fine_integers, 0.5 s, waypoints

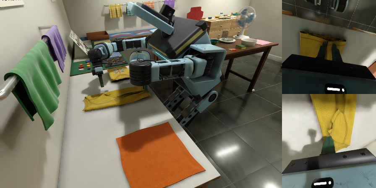R 576 -88 854, 1 43 -90, -1 90 43, 0. L 302 11 819, 0 12 -99, 0 99 12, 19. Base. Camera 586 809 1349, -25 -79 -56, -94 33 -5
57607,-8834,85357,-172,30567,6828,0,30217,1090,81922,59,31324,1928,1950,0,0,0

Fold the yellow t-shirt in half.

57509,-8806,85329,-12,30667,6708,0,30837,1096,84882,52,31388,-941,2816,46,-10,-4
